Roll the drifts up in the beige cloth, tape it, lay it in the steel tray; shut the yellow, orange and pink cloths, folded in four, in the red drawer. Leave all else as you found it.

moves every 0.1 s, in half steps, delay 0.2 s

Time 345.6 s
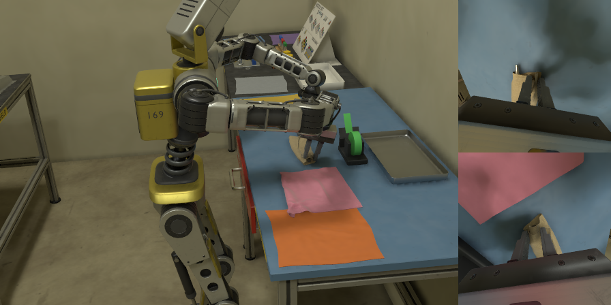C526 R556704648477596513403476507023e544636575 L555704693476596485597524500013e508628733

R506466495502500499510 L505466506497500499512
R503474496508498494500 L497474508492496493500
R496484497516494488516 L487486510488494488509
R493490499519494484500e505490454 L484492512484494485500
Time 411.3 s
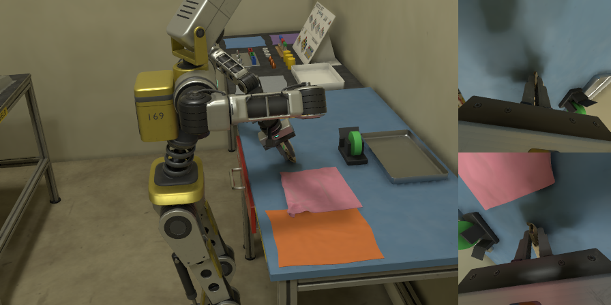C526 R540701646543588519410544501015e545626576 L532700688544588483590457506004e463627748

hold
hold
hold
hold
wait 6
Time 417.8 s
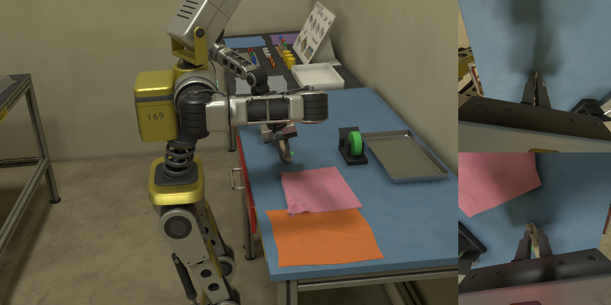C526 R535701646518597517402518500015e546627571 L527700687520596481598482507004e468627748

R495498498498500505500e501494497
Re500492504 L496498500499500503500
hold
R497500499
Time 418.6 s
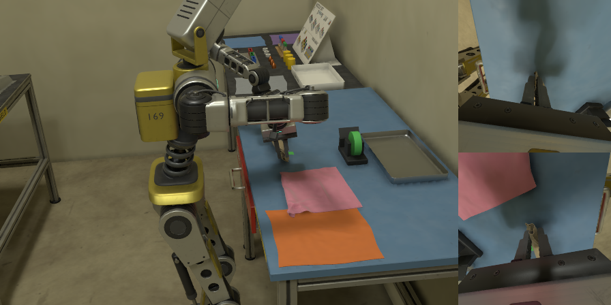C526 R534701646514598516401514501015e546627571 L526699687515597481599486507004e469628748

hold
hold
hold
hold
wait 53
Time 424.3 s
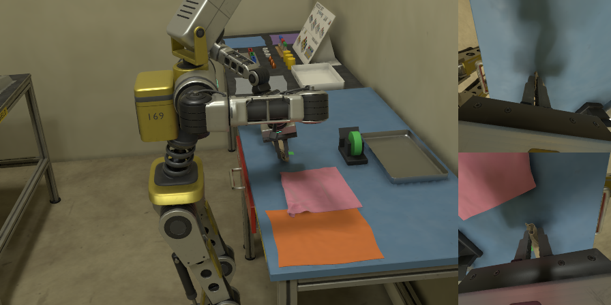C526 R534701646514598516401514500015e546627571 L526699687515597481599486507004e469628748

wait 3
R502496499 L503496501
R506492499 L505492502
R511488499 L510488502
R513488500 L512486501
R513486500 L513486500
R513486500 L513486500
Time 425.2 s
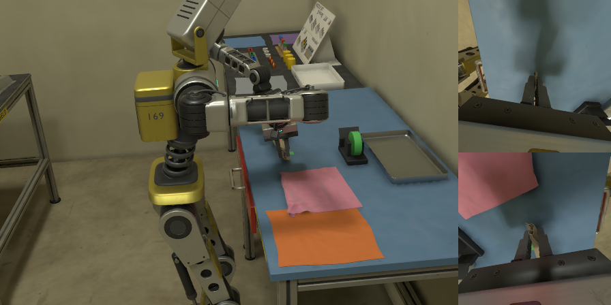C526 R535699646514598516401514500015e546626570 L527698688515597481599486507004e470627748

R513486500 L513486500
R513488500 L512486501
R513488500 L513488500
R515490500501500497500 L516490501501500497500
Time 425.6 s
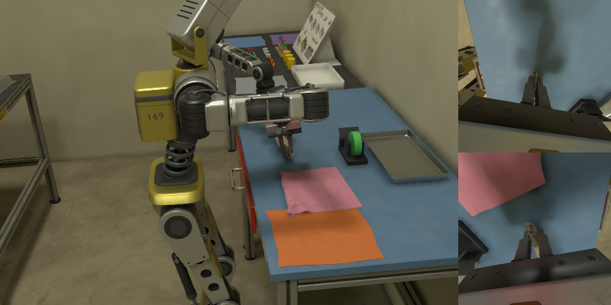C526 R538696646514598516401514500015e546625569 L530695688515597481599486507004e471627748

R516490501 L516490501
R516490501501500497500 L516490501501500497500e510492502
R516490501501500497500 L516490501
R518490500501500497500 L518488500501500497500
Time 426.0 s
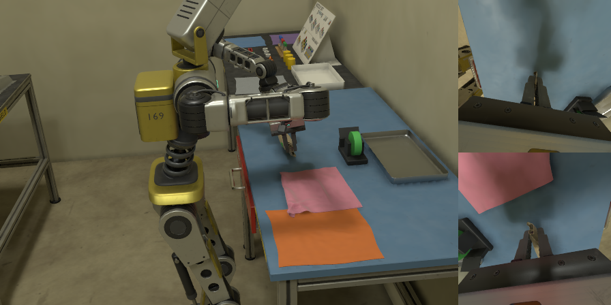C526 R541695647515597517401515500015e546624569 L534693688516597481599485507004e474627747

R516488501500500496500 L513488500500500496500
R514486502500500496500 L513486500
R512486501500500496500 L512486501500500496500
R509486500500500496500 L512488501500500496500
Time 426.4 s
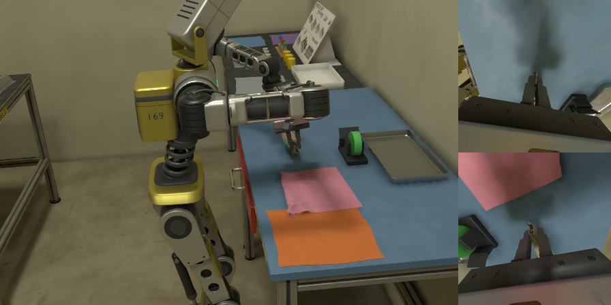C526 R545693647517597517402518500015e546622568 L537690688519596481598482507004e475626747

R509488500 L509490500
R504492500501500497500 L504492500499500498500
R502496499
R500498500502500499500 L500498500
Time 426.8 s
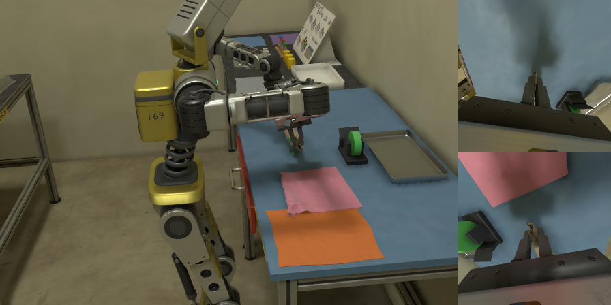C526 R547690647520597516402520500015e546621568 L539688688521596481598480507004e475626747

R500498500
hold
hold
hold
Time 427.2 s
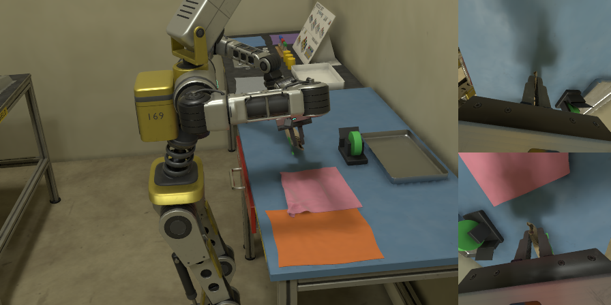C526 R547690647520596517402521500015e546621568 L539688688521596481598480507004e475626747

hold
hold
hold
hold
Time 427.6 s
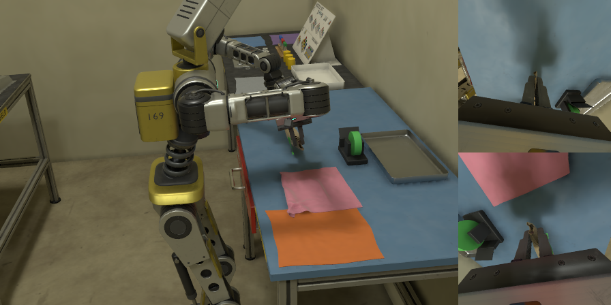C526 R547690647520596517402521500015e546621568 L539688688521596481598480507004e475626747

hold
hold
hold
hold
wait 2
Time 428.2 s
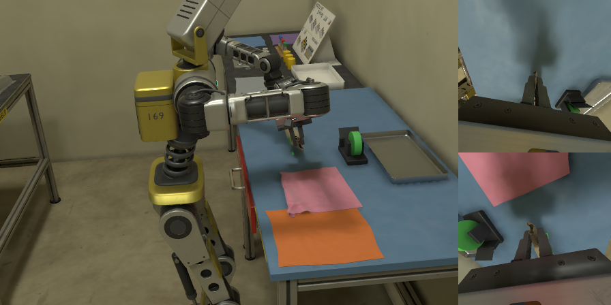C526 R547690647520596517402521500015e546621568 L539688688521596481598480507004e475626747

hold
hold
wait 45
R502500499500500504500 L503502501499500503500
R504504500499500507500 L504504500501500506500
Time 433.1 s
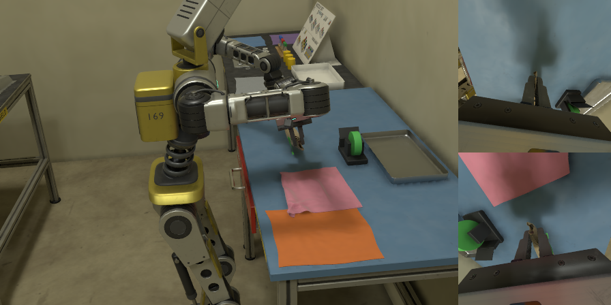C526 R547690647520596517402521500015e546621568 L539688688521596481598480507004e475626747

R507506501501500511500 L507508501501500511500
R507508501501500513500 L507510501500500513500
R509508500500500513500 L507510501498500514500
R509508500500500513500 L507510501500500513500
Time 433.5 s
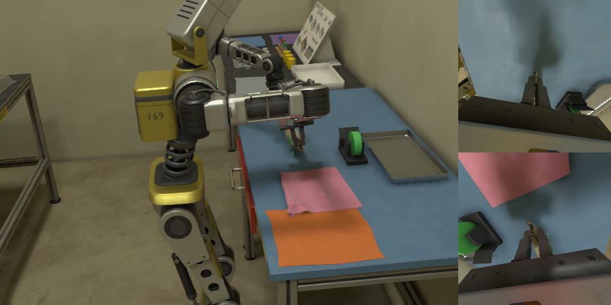C526 R548691647514598517401514500015e546623567 L541689689516597481599485507004e479626746

R509508500500500513500 L507510501500500513500
R508510498500500513500 L509512500500500513500
R509508500500500513500 L509512500500500513500
R510508502500500513500 L510512502500500513500
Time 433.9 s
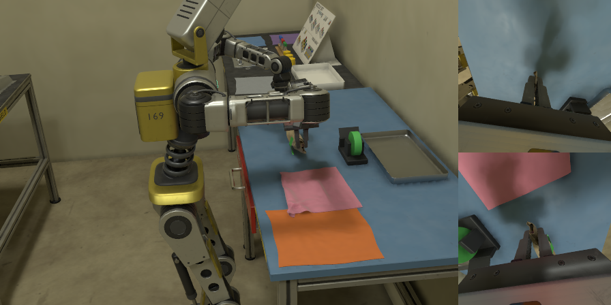C526 R550693647505599516400506500015e546625567 L542691689507598480600494507004e484627745

R510510502500500513500e499510507 L510510502498500514500
R511510499500500513500e500506509 L512510501498500514500
R509508500499500512500e499510507 L509510500500500513500
R509506500500500509500e499512507 L507510501501500511500
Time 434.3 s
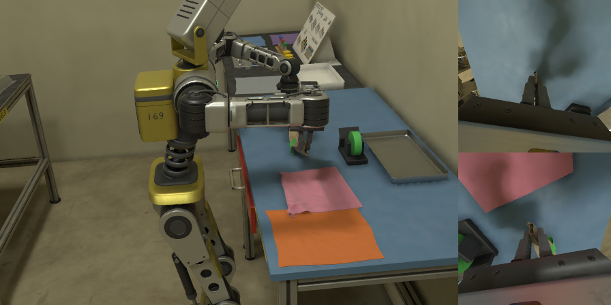C526 R552696647494599515400494500015e546629569 L545694689496598479600506507004e491628743

R507504501500500509500 L507506501499500507500
R504504500 L504506500501500506500
R502502499
hold
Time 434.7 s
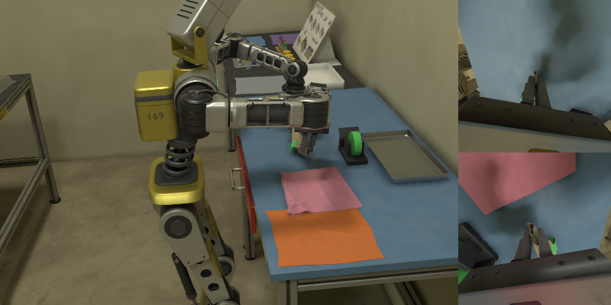C526 R554697648487598515401487500015e546631570 L546696689489597479599512507004e494629742

hold
L501498502
hold
R500498500501500502500
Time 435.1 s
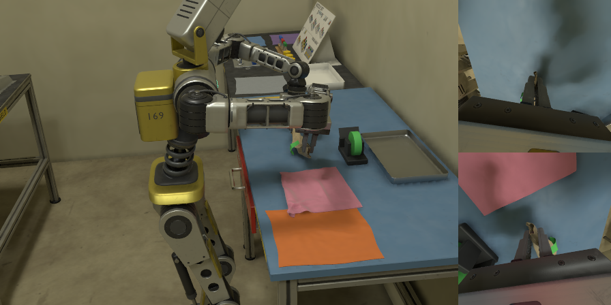C526 R554697647487598515401487500015e546631570 L546696689488597479599514507004e495629741

hold
hold
hold
hold
